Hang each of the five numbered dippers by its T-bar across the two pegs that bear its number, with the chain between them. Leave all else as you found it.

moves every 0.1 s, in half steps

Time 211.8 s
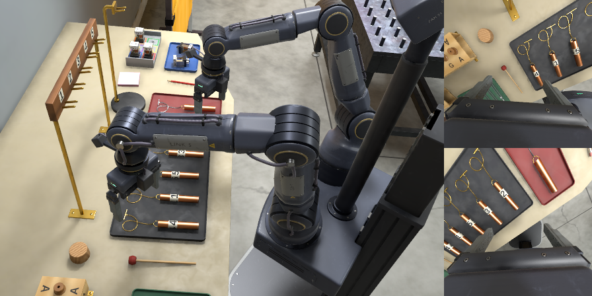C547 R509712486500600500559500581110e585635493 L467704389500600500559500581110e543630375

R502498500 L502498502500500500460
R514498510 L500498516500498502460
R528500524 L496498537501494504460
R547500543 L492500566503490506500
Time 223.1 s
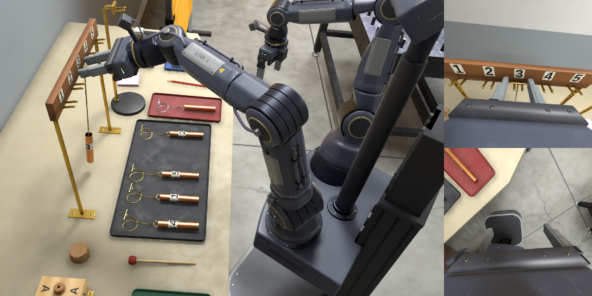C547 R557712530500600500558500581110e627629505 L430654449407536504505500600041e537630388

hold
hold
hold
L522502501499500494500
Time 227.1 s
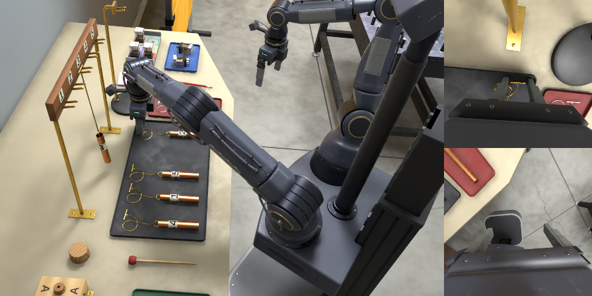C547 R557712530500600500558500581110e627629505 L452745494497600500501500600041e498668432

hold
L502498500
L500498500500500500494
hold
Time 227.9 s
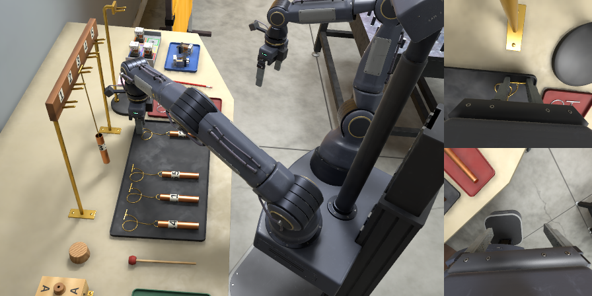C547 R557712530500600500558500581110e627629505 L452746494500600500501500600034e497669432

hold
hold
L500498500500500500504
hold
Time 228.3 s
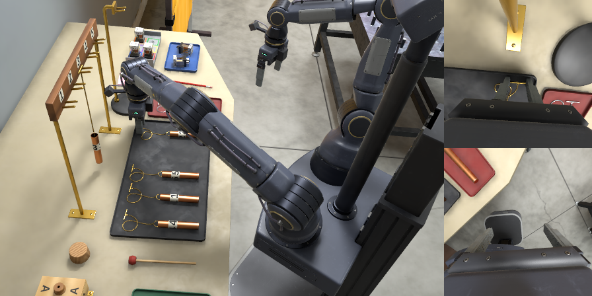C547 R557712530500600500558500581110e627629505 L452746494500600500501500600034e497669432

L506486497500500502500
L514464496501500506500
L528438496500500514500
L543418493499500522500
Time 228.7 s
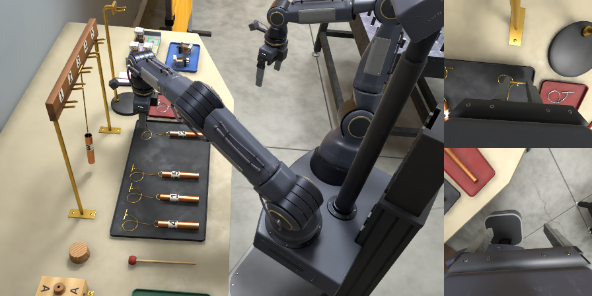C547 R557712530500600500558500581110e627629505 L456737494492600500501500600034e501663430

L555406489500500526500e555418465
L559404489500500526500e559424462
L561404488500502526500e561430466
L559406489498502527500e562440468
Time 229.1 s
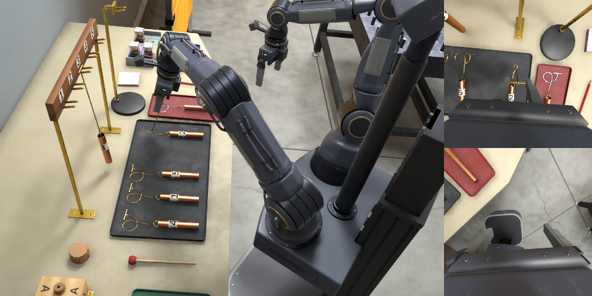C547 R557711530500600500558500581110e627629505 L469716492472596501502500600034e514645422

L559406489500500526500
L561404490500500526500
L559406489500500526500
L555404489500500526500
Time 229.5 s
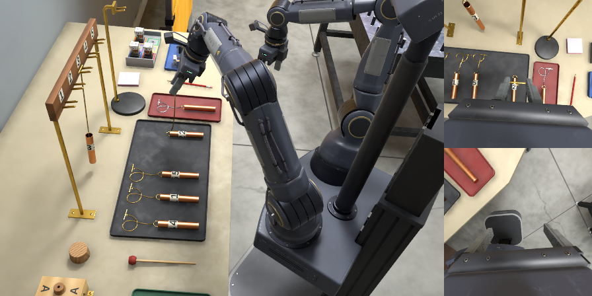C547 R557712530500600500558500581110e627629505 L481696490454589501502500600034e527635415

L551400490500500528500
L547396493500500528500
L540400494500500526500
L531408493500500526500
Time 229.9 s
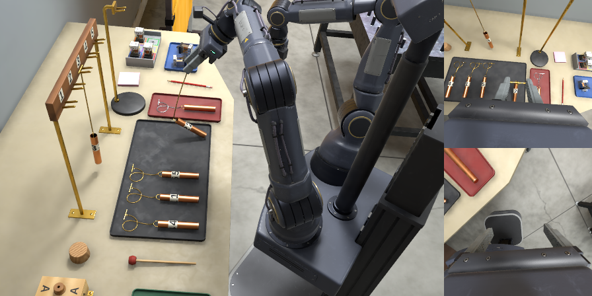C547 R557712530500600500558500581110e627629505 L490675488437578502502500600034e536630410

L521418495498500529500
L512428496500500528500
L503436493500500524500
L495442483501502518500
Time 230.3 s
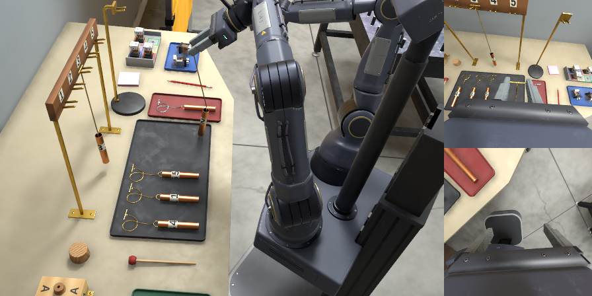C547 R557712530500600500558500581110e627629505 L492660487424565502503500600034e540629409

L485452470500502514500
L475464459500500512500
L460478450500500512500
L442484438502500512500
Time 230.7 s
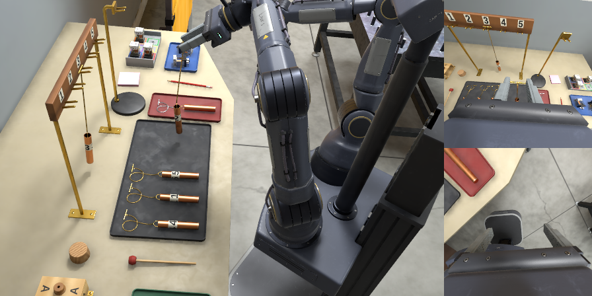C547 R557712530500600500558500581110e627629505 L487654480419558502503501600034e541628401

L430488426502500512500
L425494419500500510500
L426496412500502512500
L431498410502502512500
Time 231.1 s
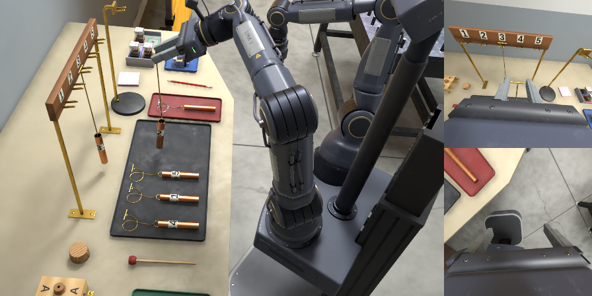C547 R557712530500600500558500581110e627629505 L469652461413550503504500600034e542628386

L435498405502500512500
L441498410500500512500
L445496420500500512500
L444496430500500512500
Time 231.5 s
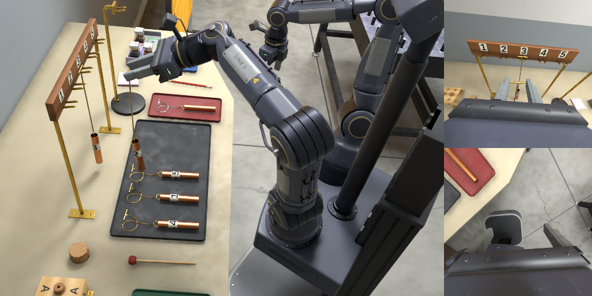C547 R557711530500600500558500581110e627629505 L456652443410543504504500600034e547630373

L439498445500500510500
L430498454500500512500
L426498465502500510500
L423498476
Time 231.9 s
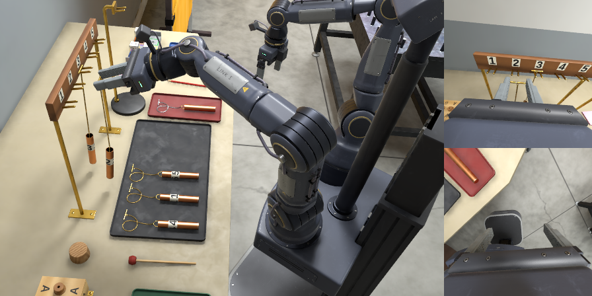C547 R557712530500600500558500581110e627629505 L440652434407536504504500600034e547630373

L433498486
L453500495
L471504498
L484508500
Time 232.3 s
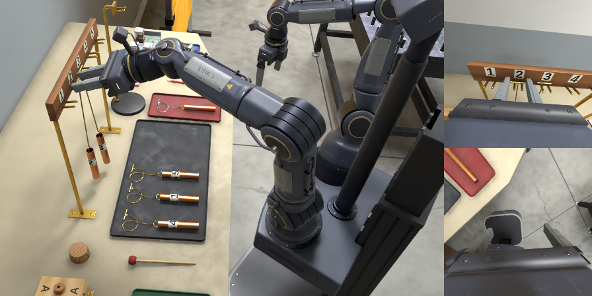C547 R557711530500600500558500581110e627629505 L430653433407536504504500600034e543630378

L494508501
hold
hold
L502498500
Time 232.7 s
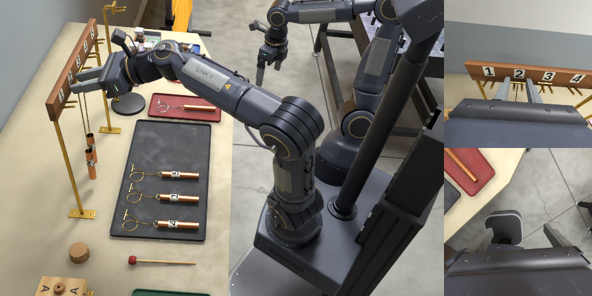C547 R557711530500600500558500581110e627629505 L429654433407536504504500600034e543630379

hold
L502498500500500500510
L502498500500500500507
hold
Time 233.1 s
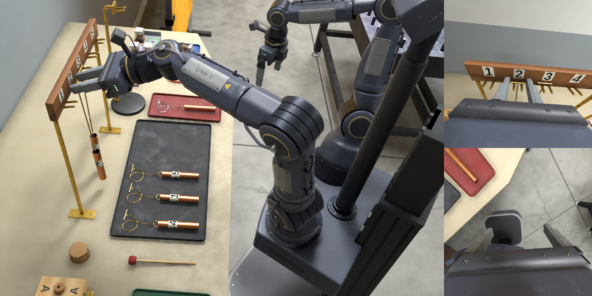C547 R557711530500600500558500581110e627629505 L429654433407536504504500600042e543630379

hold
hold
hold
hold
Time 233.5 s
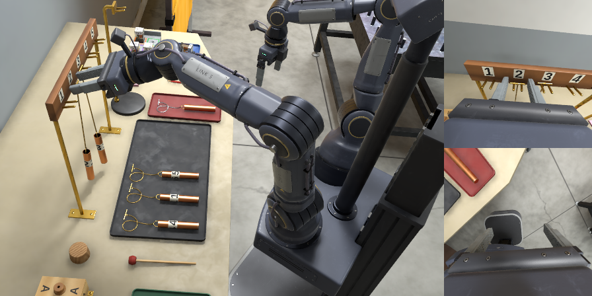C547 R557712530500600500558500581110e627629505 L429654433407536504504500600041e543630379

hold
L526504496499502494500
L549512490500502488500
L569534477499500480500
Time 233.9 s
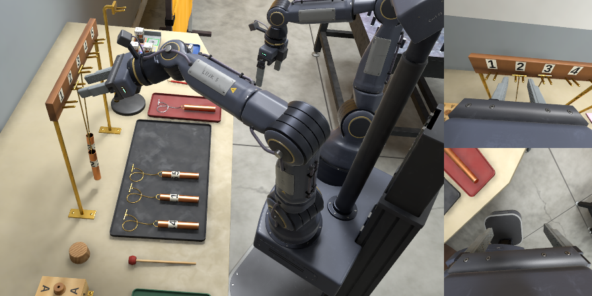C547 R557712530500600500558500581110e627629505 L434656432409540505505500600041e545630376

L574560468498500472500
L565582460497502468500
L546592458497502468500
L532602457499502468500
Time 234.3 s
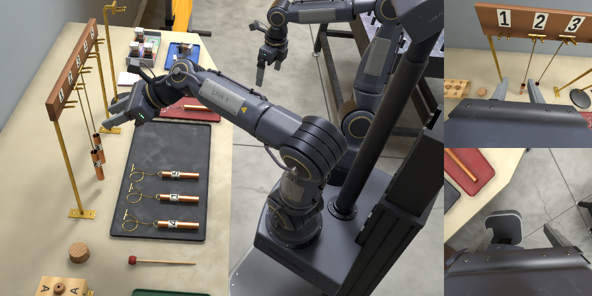C547 R557711530500600500558500581110e627629505 L448674424421561505506501600041e551631368

L524604458499502468500
L518606459497500468500
L513604464497500470500
L509608464497502470500
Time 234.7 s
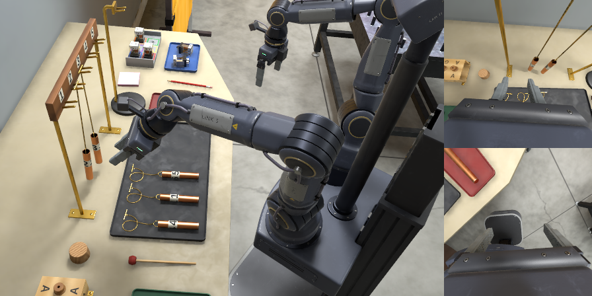C547 R557712530500600500558500581110e627629505 L451697415437577504507501600041e550631370

L505610467499502468500
L502608471499502468500
L500606474497502470500
L501608478497502470500
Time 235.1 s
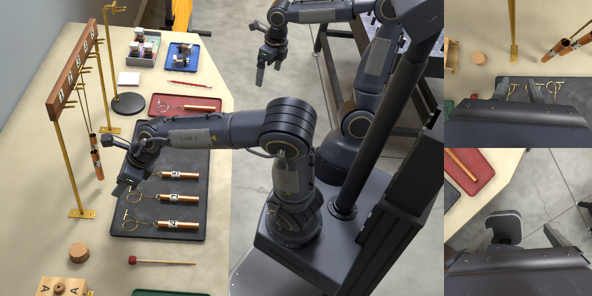C547 R557712530500600500558500581110e627629505 L451718410454589504509501600041e541630379

L500604484498502472500
L498584490499500478500
L499558496500500484500
L502528500
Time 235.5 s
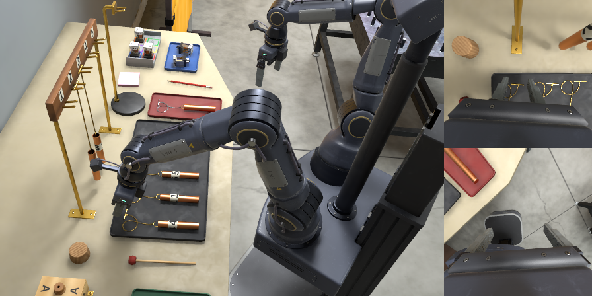C547 R557711530500600500558500581110e627629505 L450738408471596503510500600041e527633388

L502508500
L502498498500500500500
hold
L502498500
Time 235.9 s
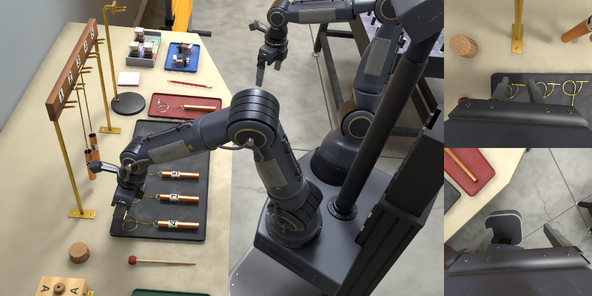C547 R557711530500600500558500581110e627629505 L450738408471596503510500600041e526634388

hold
hold
hold
hold
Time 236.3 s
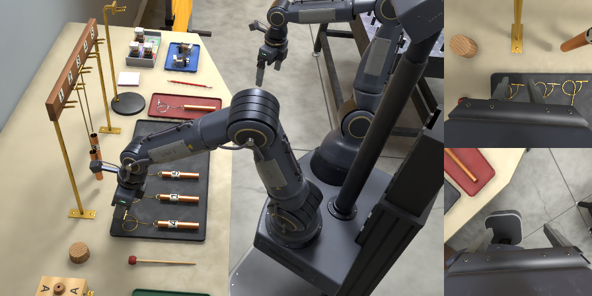C547 R557711530500600500558500581110e627629505 L450738408471596503510500600041e527634388

L504520501
L504538501
L504536501
L506520499500500498500
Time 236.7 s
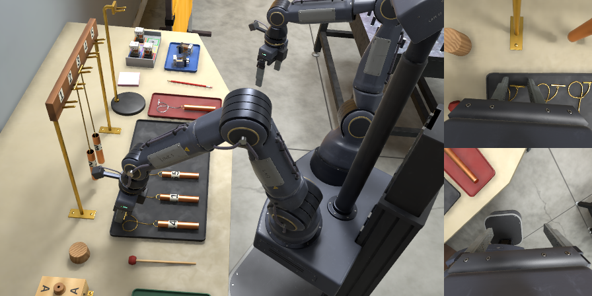C547 R557712530500600500558500581110e627629505 L450744408471596503510500600041e523635390

L510508498498500484500
L514504498497500468500
L512502500498500460500
L508502501496500462500
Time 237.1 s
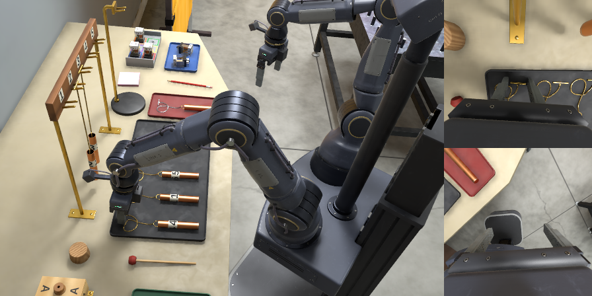C547 R557711530500600500558500581110e627629505 L453746408493600501510500600041e518638392

L504500501499502478500
hold
L502498500500500500500
L502500500500500500494
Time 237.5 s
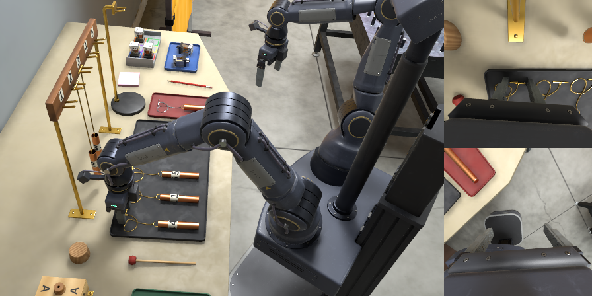C547 R557711530500600500558500581110e627629505 L453746408500600500510500599041e514640393

L502500500500500500500
hold
L502498500500500500494
hold
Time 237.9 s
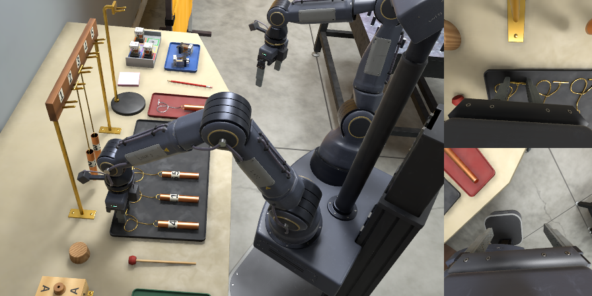C547 R557711530500600500558500581110e627629505 L453746408500600500510500599034e514641393

hold
hold
L502498498500500500504
hold
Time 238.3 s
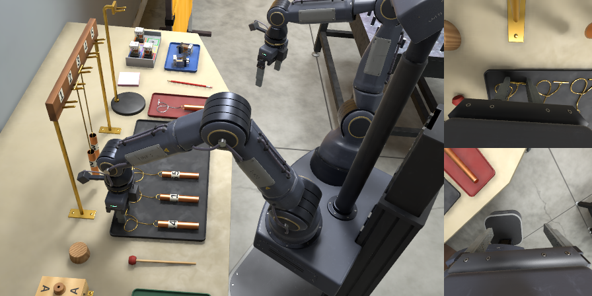C547 R557711530500600500558500581110e627629505 L453746408500600500510500599034e514641393

hold
hold
hold
hold
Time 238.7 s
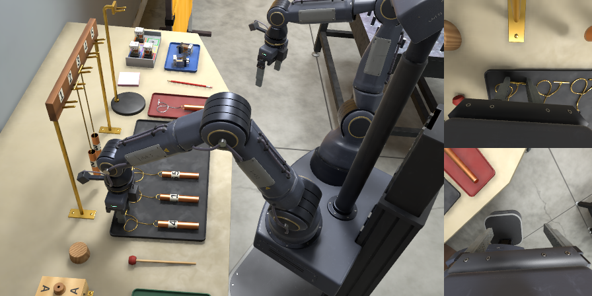C547 R557711530500600500558500581110e627629505 L453746408500600500510500599034e514641393

L508474499499500506500
L518446497500500510500
L535422492503500518500
L549412488504498524500
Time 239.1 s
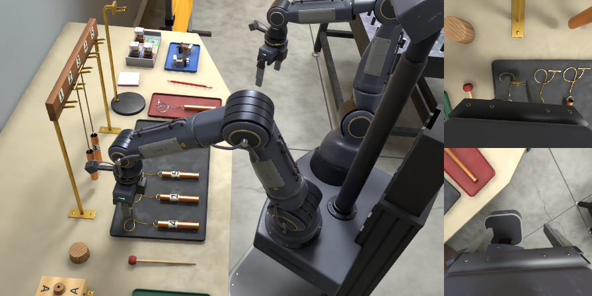C547 R557711530500600500558500581110e627629505 L458734407490599501510500599034e524635389

L557406487502498526500
L559406489502498526500
L559408489502500526500
L559406489502500526500
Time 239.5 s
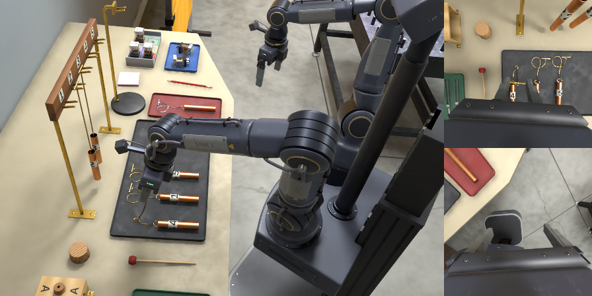C547 R557712530500600500558500581110e627629505 L470714404470595503509500600034e550630371

L559404487502498526500
L559406487502498526500
L557402489502500528500
L553402490502500526500
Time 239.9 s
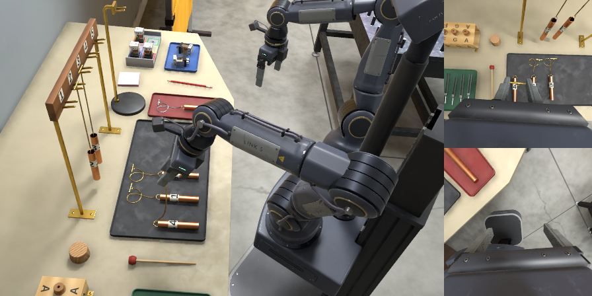C547 R557711530500600500558500581110e627629505 L482693402451587504509500600034e572637354

L547398491502498526500
L541398492502498526500
L534404495502500526500
L526414496500500526500
